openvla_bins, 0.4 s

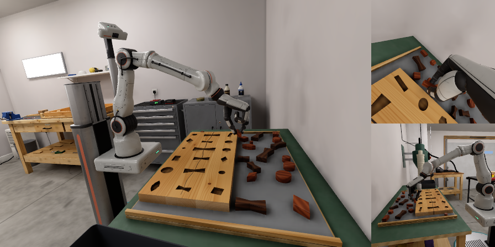R 253 33 894, 15 96 25, 99 -13 -11, 1, tips 21 50 176, 23 81 178, 10 64 89, -14 61 80, -31 59 72. Base. Camera 369, -10 -96 -25

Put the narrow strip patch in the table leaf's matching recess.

120 121 162 132 169 139 0 128 128 128 128 128 128 128 128 128 128 128 128 128 128 128 128 128 128
